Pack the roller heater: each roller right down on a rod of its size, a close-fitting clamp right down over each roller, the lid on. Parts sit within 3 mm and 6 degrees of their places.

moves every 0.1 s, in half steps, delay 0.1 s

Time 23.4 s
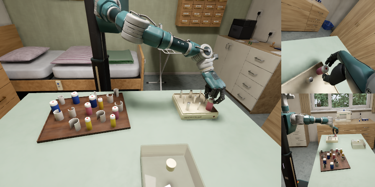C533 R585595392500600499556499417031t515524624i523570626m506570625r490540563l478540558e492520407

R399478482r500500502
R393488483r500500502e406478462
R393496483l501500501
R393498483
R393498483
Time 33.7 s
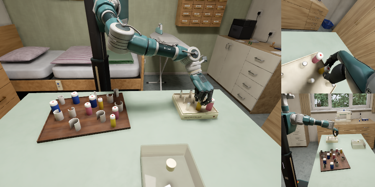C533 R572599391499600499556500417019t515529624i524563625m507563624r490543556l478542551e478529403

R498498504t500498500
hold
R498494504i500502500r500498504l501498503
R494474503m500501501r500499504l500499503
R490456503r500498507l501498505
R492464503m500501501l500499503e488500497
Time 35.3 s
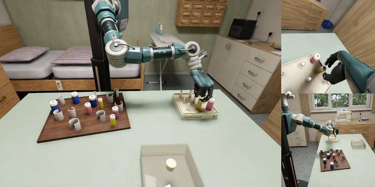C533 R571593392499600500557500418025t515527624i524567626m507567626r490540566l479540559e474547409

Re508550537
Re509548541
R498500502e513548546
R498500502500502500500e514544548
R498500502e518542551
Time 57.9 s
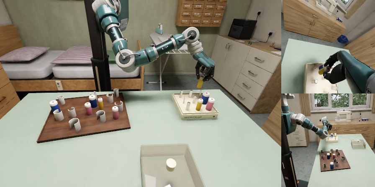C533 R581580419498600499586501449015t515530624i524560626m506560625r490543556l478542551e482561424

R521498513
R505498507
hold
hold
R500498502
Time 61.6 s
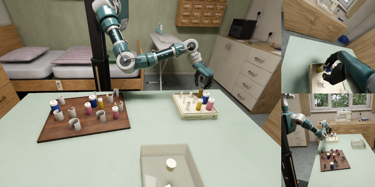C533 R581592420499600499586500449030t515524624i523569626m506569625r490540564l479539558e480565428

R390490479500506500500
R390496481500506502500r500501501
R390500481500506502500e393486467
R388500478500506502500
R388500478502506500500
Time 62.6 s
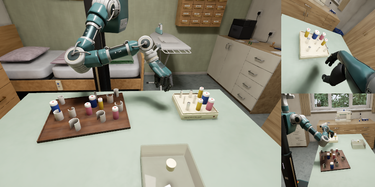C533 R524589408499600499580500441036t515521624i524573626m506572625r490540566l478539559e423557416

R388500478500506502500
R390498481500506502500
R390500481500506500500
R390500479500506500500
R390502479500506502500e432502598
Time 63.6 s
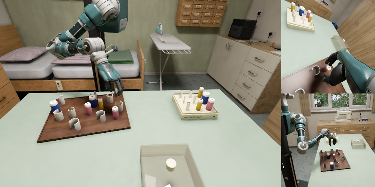C533 R466589396499600500574500433036t515521624i524573626m506572625r490540566l478539559e384557460

R399516482500506500500e491500559
R409518485500506502500
R425522487500504502500
R447526490
R468528494
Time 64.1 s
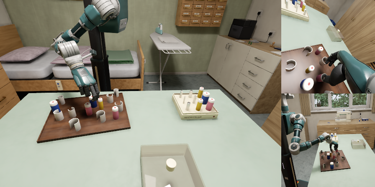C533 R441594390499600500571501430036t515521624i524573626m506572625r490540566l478539559e381557475

R488518499
R498508500
R502500500500502500500
hold
hold
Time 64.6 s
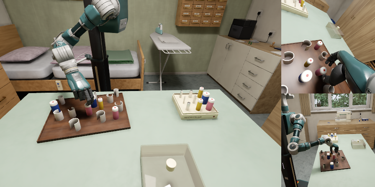C533 R436598389499600500571501429036t515521624i524573626m506572625r490540566l478539559e380557477

R504512502
R504524502500500502500
R502528502
R502526500
R502522500
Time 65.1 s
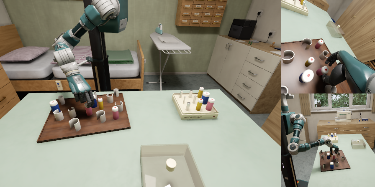C533 R436602389499600500570501429036t515521624i524573626m506572625r490540566l478539559e381558478

R502514500
hold
hold
Rt500503500i500496500m500498500
Rt500505500i500494500m500492500
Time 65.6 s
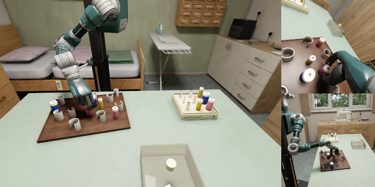C533 R436605389499600500570501429036t515521624i524573626m506572625r490540566l478539559e382559478

Rt500505500i500494500m500490500
Rt500505500i500494500m500496500
Rt500504500i500495500m500497500
Rt500501500i500498500m500499500
Rt501505499i499497499m500496499r500500499l501500499
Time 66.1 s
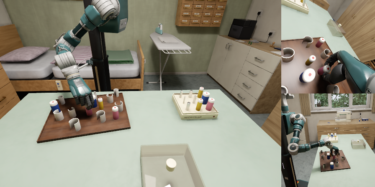C533 R436605389499600500570501429023t515526625i524565626m506565625r490540566l478539559e382559478

Rt501510497i499496498m500495498r500500497l501500497
R502496502t501511497i499495498m500495498
R504474502t501512497i499493498m500493498r500500497
R508448503r500500497l500500498
R524424503l500500498
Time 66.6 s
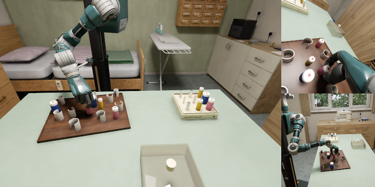C533 R437602389499600500570501429021t515528624i524564625m506563625r490540562l479540556e382558478

R543412507r500500497l500501498e496494465
R569418508e524526455
R589434511i499494499r500501497l500501498e535536442
R603454511500500500500
R609468513
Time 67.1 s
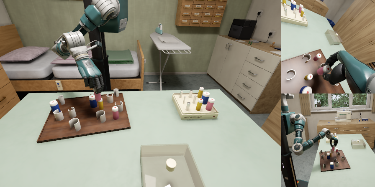C533 R453582391499600500570501429021t515527624i524564626m506563625r490541558l479541553e384560468

R613480514r499501498l500501498
R615488514
R615496514
R615498516t500512497r500502499
R615498516
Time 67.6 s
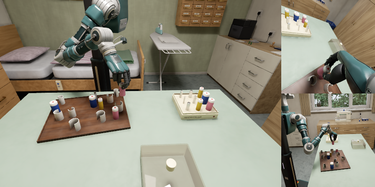C533 R482579395498600500570501429021t515527624i524564626m506563625r490542556l478542551e396565447

R615498514
R615498514
R615498516500500498500e584490426
R615498516
R613500516
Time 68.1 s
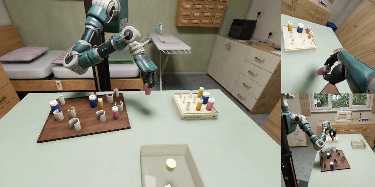C533 R512579398498600500570501429021t515527624i524563626m506563625r490543556l478542551e418565427

R615498516
R615498518
R615498518
R612498520
R610498519
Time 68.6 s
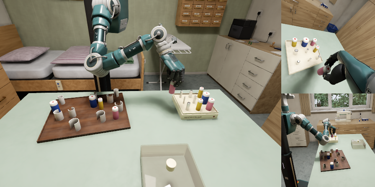C533 R542579402498600499570501428021t515527624i524563626m506563625r490543556l478542551e447564418

R608498519
R599500516
R587500515
R567500514
R549498512
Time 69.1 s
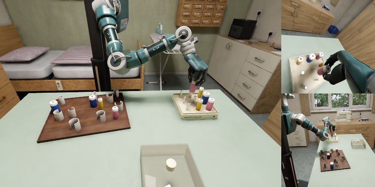C533 R568579405498600499570501428021t515527624i524563626m506563625r490543556l478542551e473563422

R525498507
R509498505
R500500504
hold
hold
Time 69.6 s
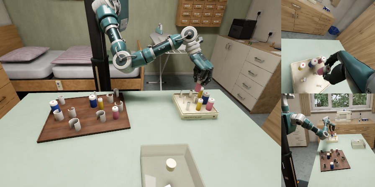C533 R573579406499600499570501428021t515527624i524563626m506563625r490543556l478542551e479563424

hold
R498498504
R496498503
R496498503
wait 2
R500514502
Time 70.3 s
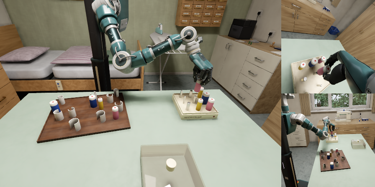C533 R572579406499600499570500428021t515527624i524563626m506563625r490543556l478542551e479563424

R500530502
R498534502
R498528502
R498522502
R500520504
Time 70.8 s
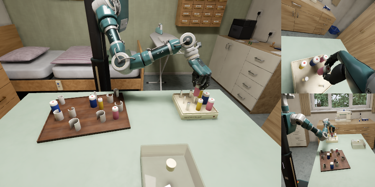C533 R572586406499600499570501428021t515527624i524563626m506563625r490543556l478542551e477565425

R500524504
R500532504
R498538504
R498540502
R500532502
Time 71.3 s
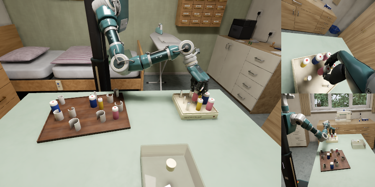C533 R572595406499600499570501429021t515527624i524564626m506563625r490543556l478542551e475567427

R500522502
R498510504
hold
hold
R500500502t502511497i500495498m500493496
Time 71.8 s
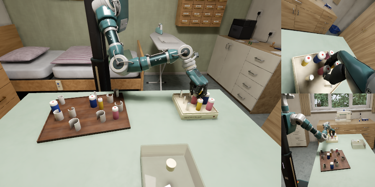C533 R572599406499600499570500429021t514527624i524563626m506563625r490543556l478542551e474568428

Rt501509498i500496499m500495498
Rt500503500i500499500m500498500
Rt499500500i499501500m500501501
Rt500499500i499502500m500502500
Rt500499500i500502500m500502500
Rt500498500i500503500m500503500
Rt500496500i500504500m500504500
hold
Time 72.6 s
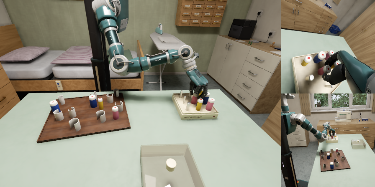C533 R572599406499600499570501429027t514524625i524566626m506566626r490543556l478542551e474568428

Rt500499500i500503500m500503500r500498504l500498504
Rt501502500l500499503
R498494502r500498507l501498506
R492476501r500500504l500500503
R482456498t500498500i500502500m500502500r500500502l500500503
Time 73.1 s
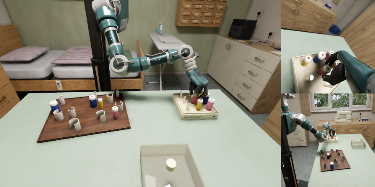C533 R572598406499600499570501429031t515524625i524570626m506570626r490541561l478540556e474568428

R451454490t500497500i500503500m500503500r500500502l500500502
R417468484
R396480479r500500502
R390488479r500500502l501500501
R390496477e389484472
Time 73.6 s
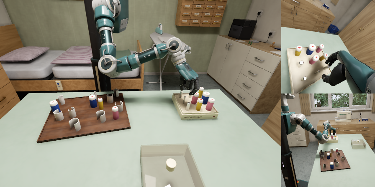C533 R554590402499600499570500429037t515521625i524573626m506572626r490541564l478540559e461568422

R390500477
R390498477l500499501
R390498479
R390498479
R390500479
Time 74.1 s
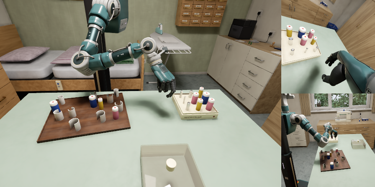C533 R526589395499600500570500429037t515521625i524573626m506572626r490541566l479539560e431563418

R390502479
R390502479
R390504477
R390506479
R392510479
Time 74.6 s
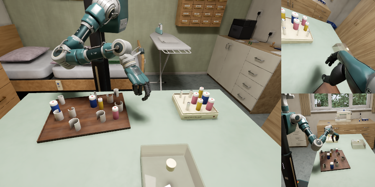C533 R497590389499600500570500429037t515521625i524573626m506572626r490541566l479539560e405559429

R398514479
R410520481
R425524485
R447528490
R468530494
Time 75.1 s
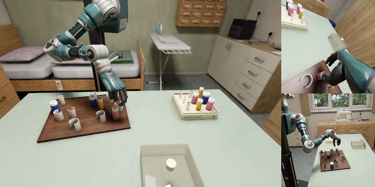C533 R473595383499600500570501429037t515521625i524573626m506572626r490541566l479539560e388555445

R486520498
hold
hold
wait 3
R504500500
R506500501
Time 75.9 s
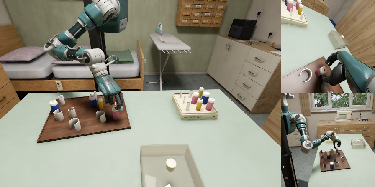C533 R470598383499600500570501429037t515521625i524573626m506572626r490541566l479539560e386555448

hold
hold
hold
R500510502
R500522502
R500530502
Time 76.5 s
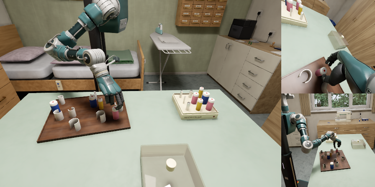C533 R471599383499600500570501429037t515521625i524573626m506572626r490541566l479539560e387555448

R500528500
R500520502
R502512502
R502506502
hold
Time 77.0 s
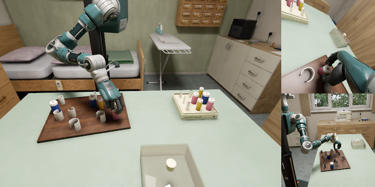C533 R470605383499600500570501429037t515521625i524573626m506572626r490541566l479539560e387557449

hold
Rt500503500i500496500m500497500
Rt500506500i500494500m500494500
Ri500494500
Rt500505500i500493500m500494500
Rt500505500m500495500
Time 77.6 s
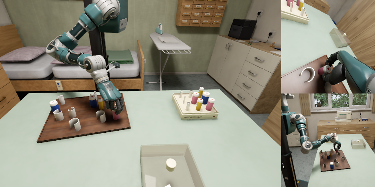C533 R470605383499600500570501429027t515526625i524568626m506568626r490541566l479539560e388557450

Rt500502500i500498500m500499500
Rt500505499i499498499m500498499l500500499
Rt501509497i499496498m500496498r500500497l501500497
R502496500t501512497i499494498m500495498
R502476502t501511497m500495498r500500497l501501497
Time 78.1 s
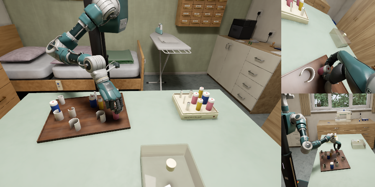C533 R470605383499600500570501429022t515528624i524565625m506565625r490541564l479539558e388557450

R506450503t501511497i499493498m500494498r500500497l501501497
R517426508
R534416516r500500497l500500498e505480458
R557420525r500500497l500500498
R575434531
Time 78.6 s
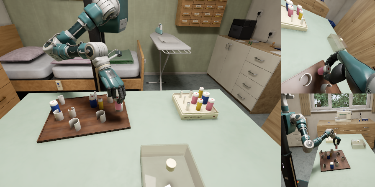C533 R475589385499600500570500429021t515528624i524564625m507564625r490541560l479540554e387554445

R590450537r500501497l500501498
R598466540
R600478540
R602486543r499501499l500501499
R603494545
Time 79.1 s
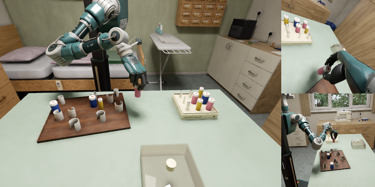C533 R499579394499600500570501429021t515528624i524564625m507564625r490541557l479541552e401554427

R603496545
R602498543
R601498545
R601500545
R599498544
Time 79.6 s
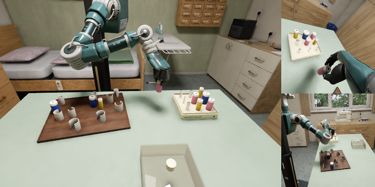C533 R526579405498600499570501428021t515528624i524564625m507564625r490542556l478541551e427551410

R599498546
R595498546
R586496541
R573496533
R557498527
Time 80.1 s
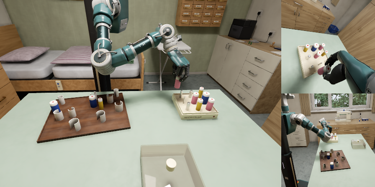C533 R550579416498600500570501428021t515528624i524564625m507564625r490542556l478541551e456558413

R542498521
R523498513
hold
hold
hold
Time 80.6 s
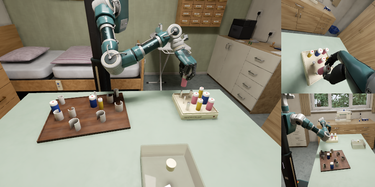C533 R558579419499600499570501429021t515528624i524564625m507564625r490542556l478541551e466560417

hold
hold
R496498503
hold
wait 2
R498514504
